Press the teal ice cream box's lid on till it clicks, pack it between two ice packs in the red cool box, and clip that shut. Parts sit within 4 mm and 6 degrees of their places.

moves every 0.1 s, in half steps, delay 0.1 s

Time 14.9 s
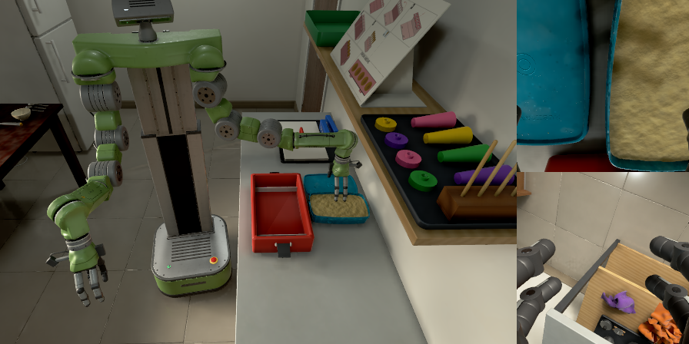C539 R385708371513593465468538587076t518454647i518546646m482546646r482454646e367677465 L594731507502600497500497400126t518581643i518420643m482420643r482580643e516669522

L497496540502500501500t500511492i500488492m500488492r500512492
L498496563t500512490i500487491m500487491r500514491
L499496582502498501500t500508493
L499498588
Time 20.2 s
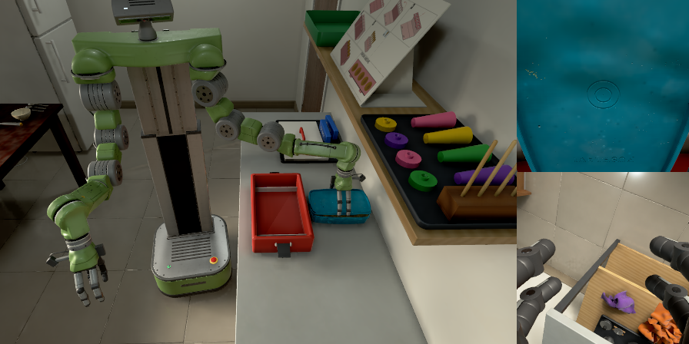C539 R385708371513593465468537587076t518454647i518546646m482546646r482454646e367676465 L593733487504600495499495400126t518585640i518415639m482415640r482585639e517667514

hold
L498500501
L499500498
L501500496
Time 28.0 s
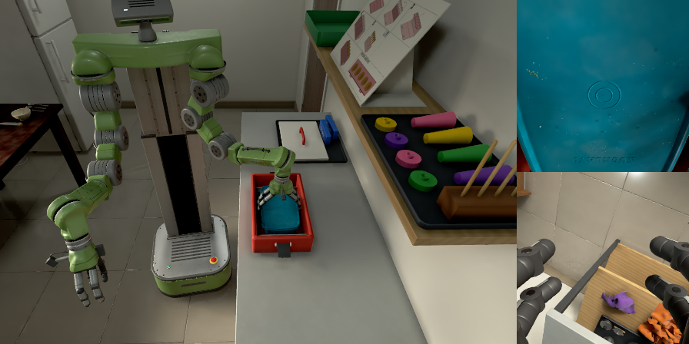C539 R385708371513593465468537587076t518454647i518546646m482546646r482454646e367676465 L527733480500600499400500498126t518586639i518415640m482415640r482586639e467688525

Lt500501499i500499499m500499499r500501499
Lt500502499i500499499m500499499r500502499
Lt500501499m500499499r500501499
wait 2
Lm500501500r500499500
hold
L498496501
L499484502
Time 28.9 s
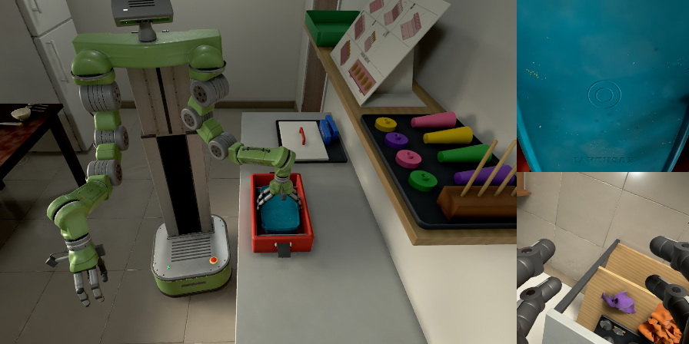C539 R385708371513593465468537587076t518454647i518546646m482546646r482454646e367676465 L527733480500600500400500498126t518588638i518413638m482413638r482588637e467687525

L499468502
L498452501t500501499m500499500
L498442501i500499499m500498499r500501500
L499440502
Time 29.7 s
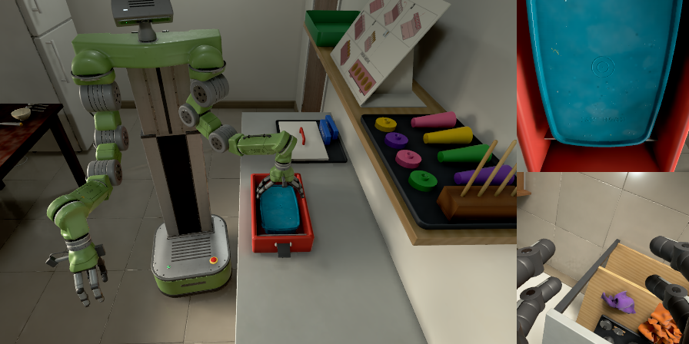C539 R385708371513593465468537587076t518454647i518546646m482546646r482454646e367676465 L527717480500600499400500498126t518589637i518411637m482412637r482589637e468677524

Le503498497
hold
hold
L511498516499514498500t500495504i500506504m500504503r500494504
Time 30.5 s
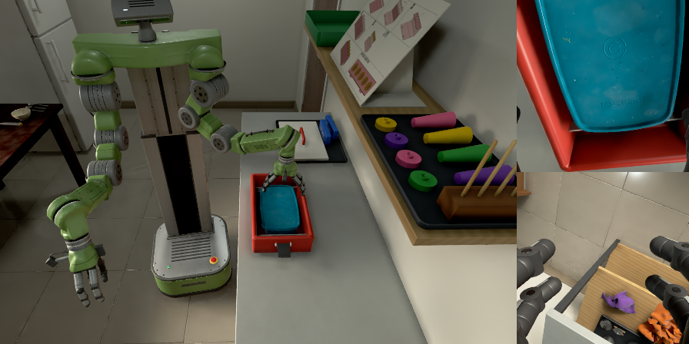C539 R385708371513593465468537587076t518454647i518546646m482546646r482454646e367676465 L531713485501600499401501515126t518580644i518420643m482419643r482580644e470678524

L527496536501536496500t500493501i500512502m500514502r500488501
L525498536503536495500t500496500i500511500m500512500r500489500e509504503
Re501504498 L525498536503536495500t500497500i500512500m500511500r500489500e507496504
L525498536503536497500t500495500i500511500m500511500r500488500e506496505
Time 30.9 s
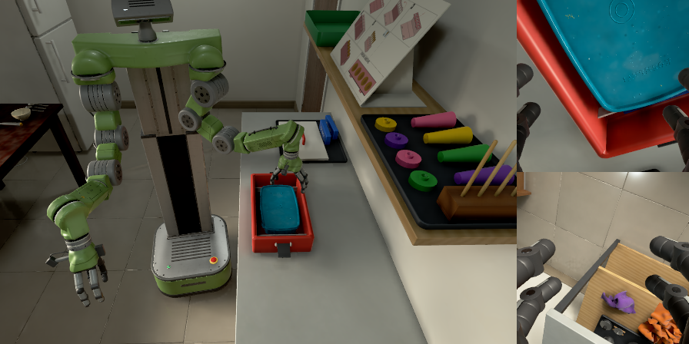C539 R385708371513593465468537587076t518454647i518546646m482546646r482454646e367676465 L538713493504600499411504545115t518569647i518437647m482437647r482562647e471680525

L525496534503536495500t500490500i500512500m500511500r500488500e507498504
L527496534503536495500t500490500i500512500m500511500r500488500
L527498536503536495500t500490500i500511500m500511500r500488500
Re499502498 L525498536503536497500t500491500i500512500m500511500r500488500e509500503
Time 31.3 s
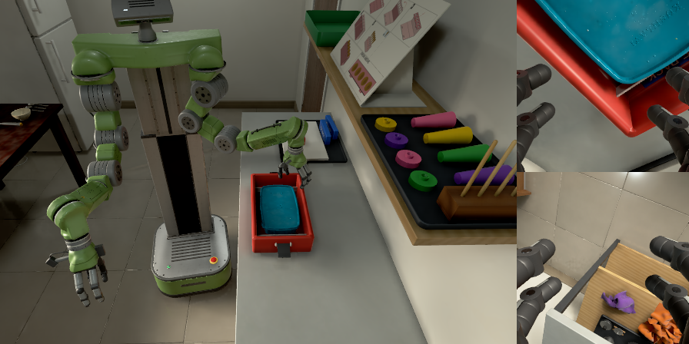C539 R385708371513593465468537587076t518454647i518546646m482546646r482454646e367676465 L544713501507600499427505568089t518557647i518452647m482451647r482547647e473680526

L525498536503536497500t500491500i500512500m500511500r500488500e510494505
L525498536503536495500t500491500i500512500m500512500r500489500e510498505
L527498536503536495500t500490500i500505500m500510500r500495500e512500505
L525496536505536494500t500490500i500505500m500505500r500496500e512498505
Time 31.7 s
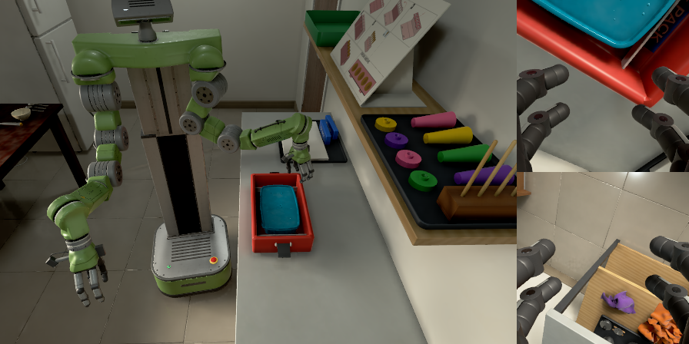C539 R385708371513593465468537587076t518454647i518546646m482546646r482454646e367677465 L551713509509600499448505585064t518546647i518466647m482464647r482533647e476679527

L525498536505536494500t500490500m500503500
L525498534505536496500t500499499i500503499m500504499r500497499
L525498534505536496500t500494499i500512498m500512498r500489498e518502505
L527498536505536494500t500495500i500501500m500501500r500500501e514500506
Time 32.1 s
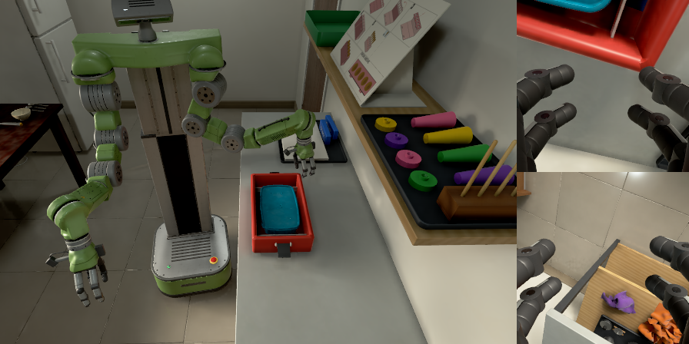C539 R385708371513593465468537587076t518454647i518546646m482546646r482454646e367677465 L557712516512599500474503597051t518537647i518470646m482470646r482530646e479680528

Re499498498 L525496536505536494500i500497501m500497501r500503501e518508505
L525496534507536496500t500498500
L525496534507534496500i500497500m500497500
L525498536505534496500
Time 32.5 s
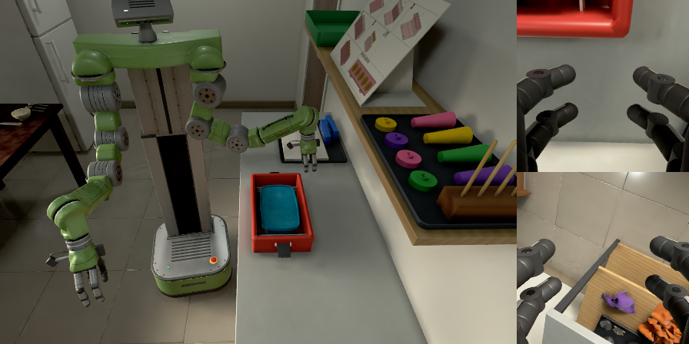C539 R385708371513593465468537587076t518454647i518546646m482546646r482454646e367677465 L563712523515599500501500600046t518531647i518470647m482470647r482531647e483681530

L525498536505536494500
L525496536507536494500
L525496534507536496500
L525496534507536496500
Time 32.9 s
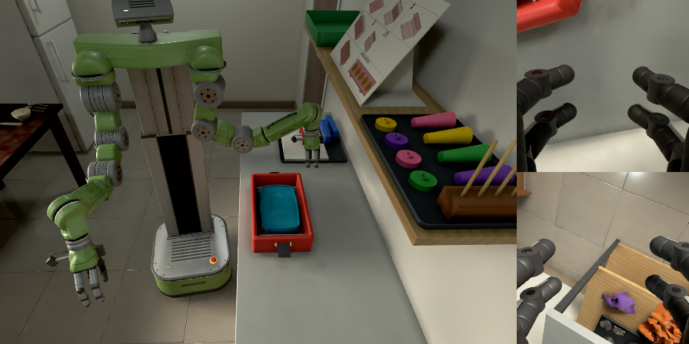C539 R385708371513593465468537587076t518454647i518546646m482546646r482454646e367677465 L569712530517598500525496597046t518531646i518469646m482469647r482531647e488683532

L525498536509534495500
L525498534509534495500
L525496534507536496500
L525496536507536496500
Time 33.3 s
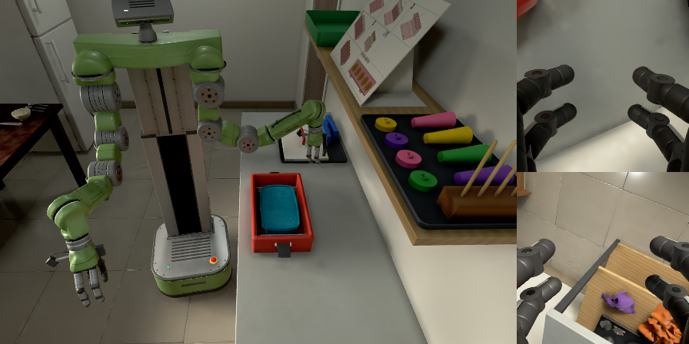C539 R385708371513593465468537587076t518454647i518546646m482546646r482454646e367677465 L575712539520598500553489584046t518531646i518469646m482469647r482531647e493684534

L525496536509534495500
L525496534509534495500
L525498534508536493500
L525498534509536495500
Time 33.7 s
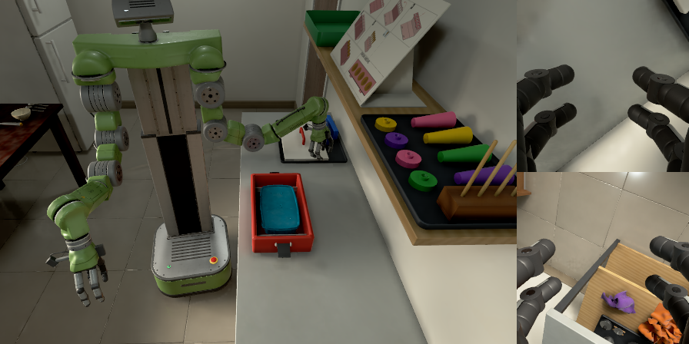C539 R385708371513593465468537587076t518454647i518546646m482546646r482454646e367677465 L582712546523597500573483566046t518531646i518469646m482469647r482531647e498685537

L525496536509534495500
L525496536509534495500
L523496537509534495500
L523496535511534495500
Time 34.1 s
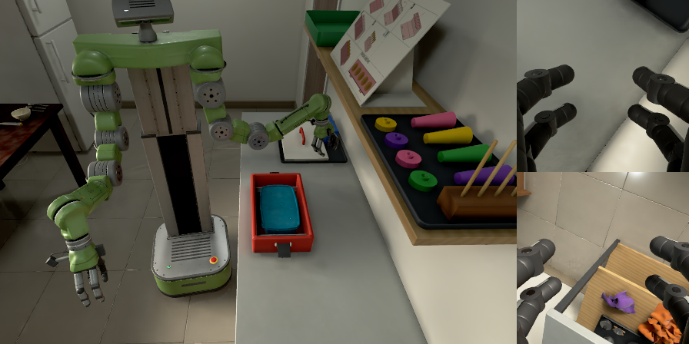C539 R385708371513593465468537587076t518454647i518546646m482546646r482454646e367677465 L588711554526597500587477543046t518531646i518469646m482469647r482531647e503685541

L525498534511534495500
L525498534511536495500
L525496534509534495500
L522496533509532495500
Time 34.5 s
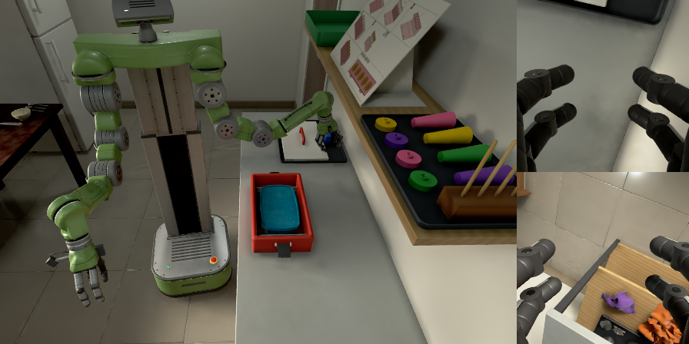C539 R385708371513593465468537587076t518454647i518546646m482546646r482454646e367677465 L593711560529596500594472520046t518531646i518469646m482469647r482531647e507684544

L519498530509528495500
L510498518506516498500
hold
hold
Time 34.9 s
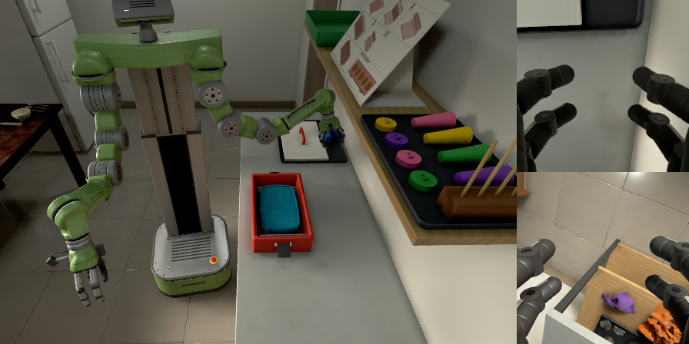C539 R385708371513593465468537587076t518454647i518546646m482546646r482454646e367677465 L598711566530595500595470499046t518531646i518469646m482469647r482531647e511682547

hold
hold
hold
B494501500
B482503501
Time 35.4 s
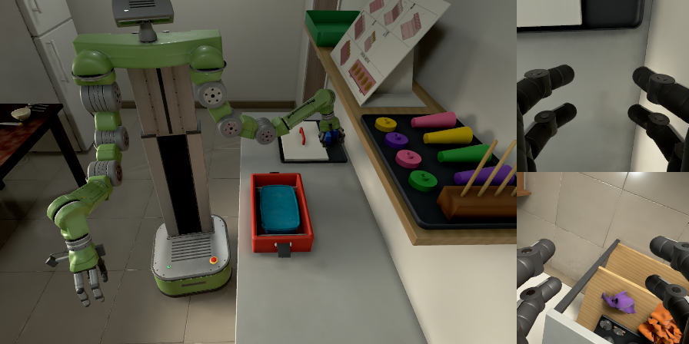C539 R385708371513593465468537587076t518454647i518546646m482546646r482454646e367677465 L598711566530595500595470499046t518531646i518469646m482469647r482531647e511682547

B469505502
B459507502
B450508502
B443509502
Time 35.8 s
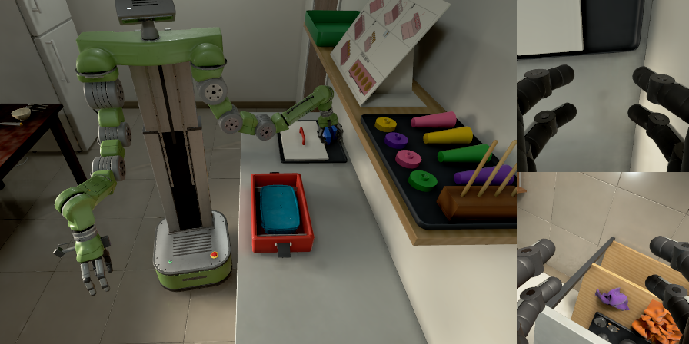C539 R386708383513593465468537587076t518454647i518546646m482546646r482454646e367677477 L598711578530595501595470500046t518531646i518469646m482469647r482531647e511682560

B439510503
B438510503
B440509503
B444509503
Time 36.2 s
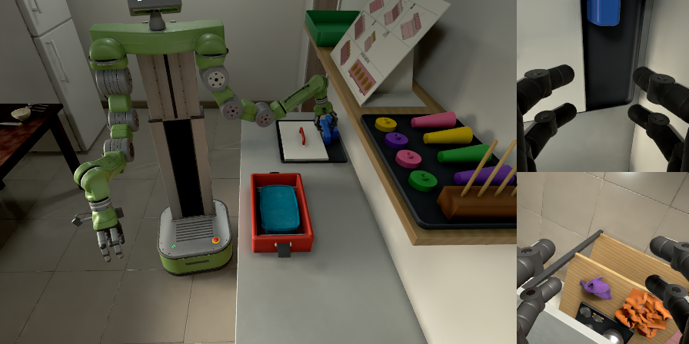C539 R387707407513593465467538587076t518454647i518546646m482546646r482454646e368677503 L597711604531595500595469501046t518531646i518469646m482469647r482531647e510682587

B451508502
B460507502
B470505501
L498498494502500499500 B481503501
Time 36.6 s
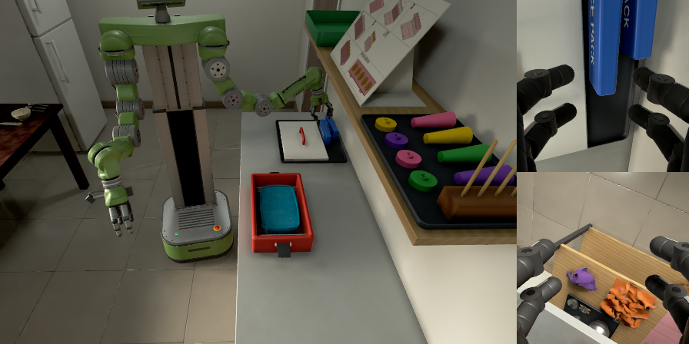C539 R387707433513593465467538586076t518454647i518546646m482546646r482454646e368676525 L596711632531595500595469501046t518531646i518469646m482469647r482531647e510682610

hold
hold
hold
hold
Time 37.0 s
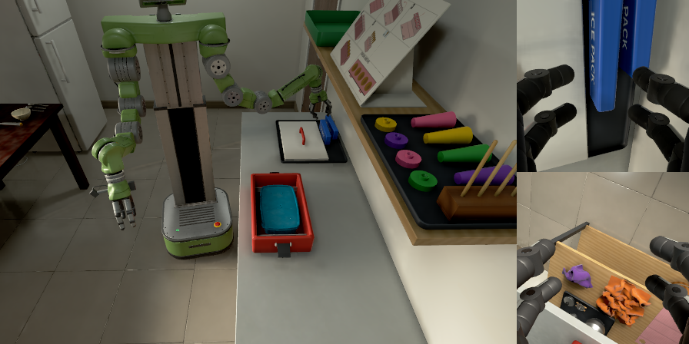C539 R388707438513593465467538586076t518454647i518546646m482546646r482454646e368676530 L596711637531595501595469501046t518531646i518469646m482469647r482531647e509682615

hold
hold
hold
hold
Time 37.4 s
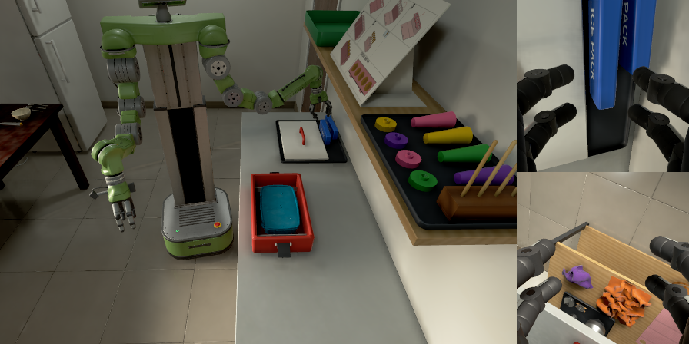C539 R388707437513593465467538586076t518454647i518546646m482546646r482454646e368677530 L596711636531595501595469501046t518531646i518469646m482469647r482531647e509682615

hold
L505512503t500497500i500503500m500503500r500497500
L514530506i500504500m500505500r500495499
L522546510t500492498i500513497m500513497r500487496
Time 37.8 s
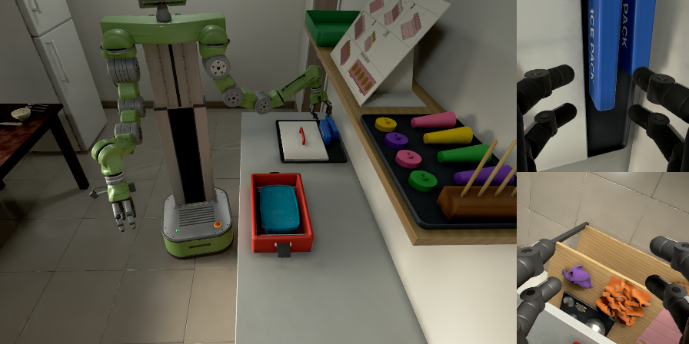C539 R388708437513593465467537587076t518454647i518546646m482546646r482454646e368676530 L597712636531595501595469501045t518531646i518469646m482469647r482531647e510682616

L527556513t500498500i500503500m500503500r500497500
L526556511499500498500t500501501i500498501m500497501r500503501
L521548508
L514538506
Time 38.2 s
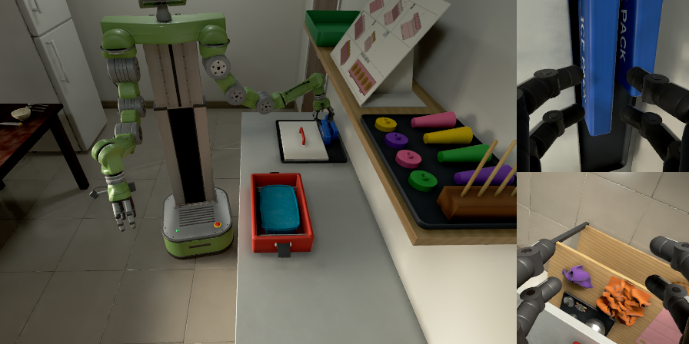C539 R388708437513593465467538586076t518454647i518546646m482546646r482454646e368677530 L602722638530595501595470501034t518526646i518476646m482477646r482524646e512683616

L506532505m500499500
L501528502
L498526501
L496522501
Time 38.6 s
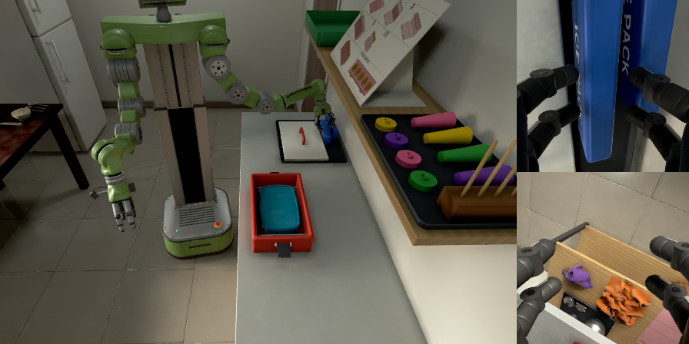C539 R388708437513593465467537586076t518454647i518546646m482546646r482454646e368677530 L605731639531595501595469501040t518528647i518473647m482472647r482528647e513683617

L496520501
L498512501
hold
hold
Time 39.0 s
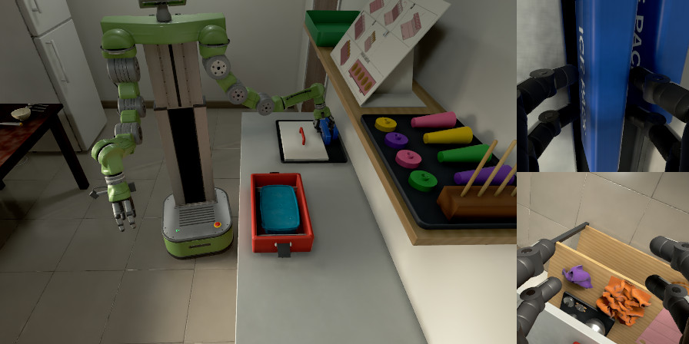C539 R388708437513593465467537586076t518454647i518546646m482546646r482454646e368677530 L605736639531595501595469501040t518528647i518473647m482472647r482528647e512685616

hold
Lt500494500i500505500m500505500r500495500
Lr500490500
Lt500494500i500506500m500505500r500495500
Lt500500499i500506500m500505500r500501500
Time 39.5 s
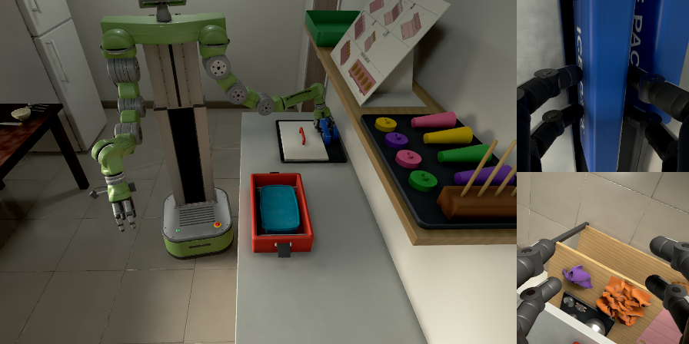C539 R388708437513593465467537586076t518454647i518546646m482546646r482454646e368677530 L605736639531595501595469501032t518524647i518476647m482476647r482523647e512685616

Lt500495498i500506498m500506498r500494498
Lt500488496i500514495m500514495r500483495
Lt500481493i500522491m500522491r500474490
Lt500481493i500524490m500523490r500474489
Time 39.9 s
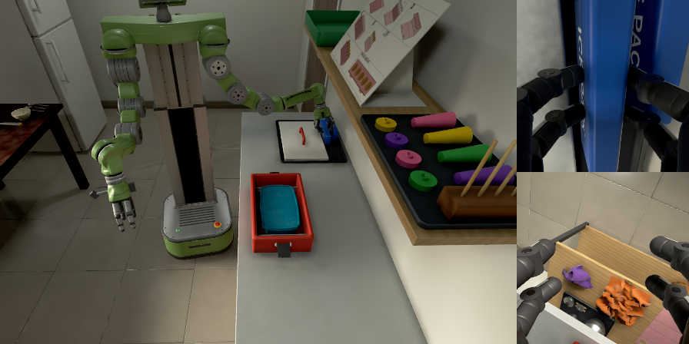C539 R388708437513593465467537586076t518454647i518546646m482546646r482454646e368677530 L605736639531595501595469501028t518522646i518478647m482478646r482522646e512685616

Lr500475490
Lt500484494m500524490r500476491
Li500525490
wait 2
L497476503
L496448501
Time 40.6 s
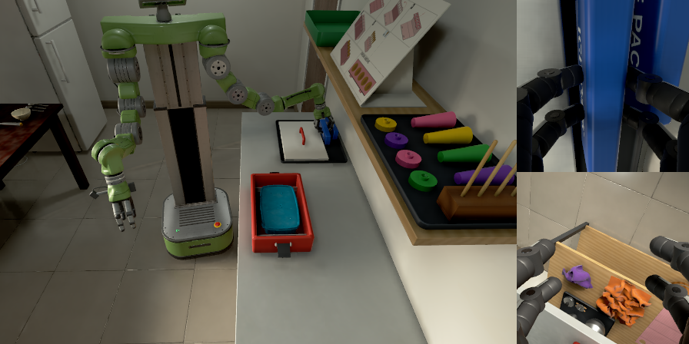C539 R388708437513593465467537586076t518454647i518546646m482546646r482454646e368677530 L605736639531595501595469501027t518521646i518478647m482478646r482521646e512685616

L496418495499498498500
L488402487498496501500
L476402468499488502500
L463418444497480505500
